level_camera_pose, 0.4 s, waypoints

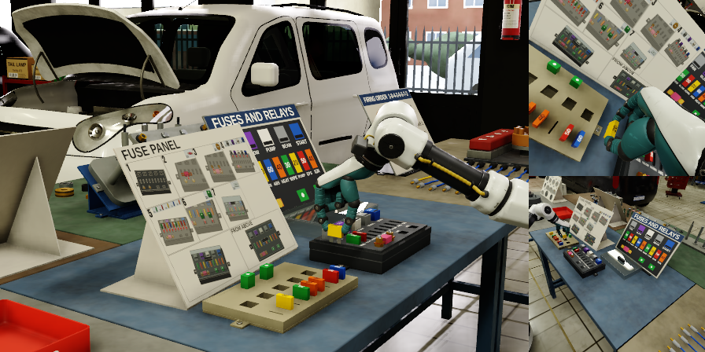R 135 347 1310, 0 100 0, -83 0 55, 13, tips 15 26 124, 15 65 126, 7 44 63, -10 42 56, -22 42 51. Base. Camera 457, 0 19 98, 100 -1 0
R534587577500600500417500555013t500500500i500500500m500500500r500500500l500500500 B500500500

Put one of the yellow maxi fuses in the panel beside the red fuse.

R548587604500600500417500556000t501516495i503483494
